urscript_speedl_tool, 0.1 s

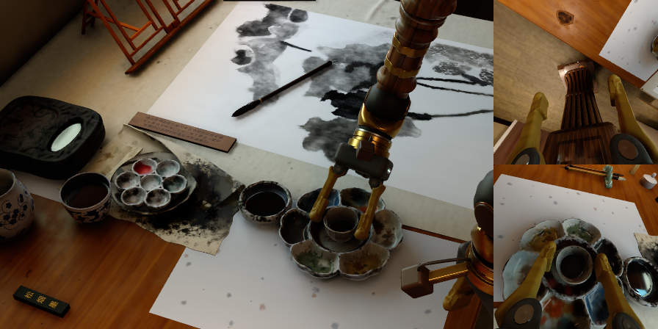R 87 994 901, -42 62 -66, -85 0 53, 66. L 203 747 500, 0 100 0, -33 0 94, 100. Camera 1038, -4 69 72, 100 6 0

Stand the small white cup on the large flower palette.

speedl(in_tool([0.000, 0.000, 0.000, 0.00, 0.00, 0.00]), a=5) # right
rq_move(79) # right
speedl(in_tool([0.000, 0.000, 0.000, 0.00, 0.00, 0.00]), a=5) # left
rq_move(0) # left
